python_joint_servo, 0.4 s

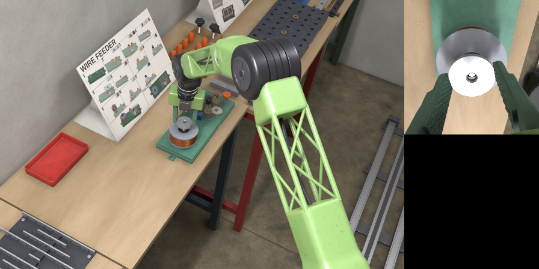R joints 7 53 80 0 47 34, 999 -123 114, 0 0 -100, -66 -75 0, 52. Torso joints 717. Base. Camera -18 574 1352, 55 -42 -72, -53 -85 9
arm.servo_j([0.130, 0.926, 1.396, -0.003, 0.820, 0.593])
arm.gripper.move(0.052)
torso.move(0.717)
base.move(0.000, 0.000, 0.000)

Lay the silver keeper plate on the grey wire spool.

arm.servo_j([0.130, 0.934, 1.398, -0.003, 0.810, 0.593])
arm.gripper.move(0.042)
